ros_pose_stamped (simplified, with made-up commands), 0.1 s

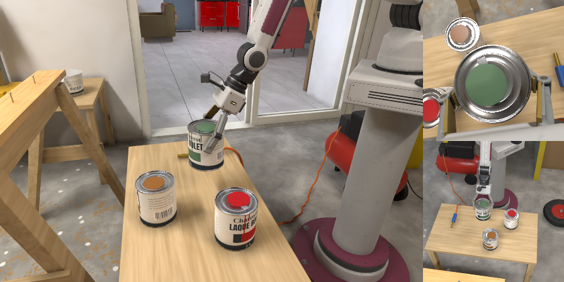R 474 456 699, 35 35 -87, 71 -71 0, 109. Camera 51 1087 1092, 47 -75 -46, -85 -53 0
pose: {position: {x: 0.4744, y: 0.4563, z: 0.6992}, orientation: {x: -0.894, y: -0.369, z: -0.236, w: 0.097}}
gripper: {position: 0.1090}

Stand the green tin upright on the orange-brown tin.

pose: {position: {x: 0.4923, y: 0.5055, z: 0.7422}, orientation: {x: -0.886, y: -0.384, z: -0.238, w: 0.103}}
gripper: {position: 0.0993}
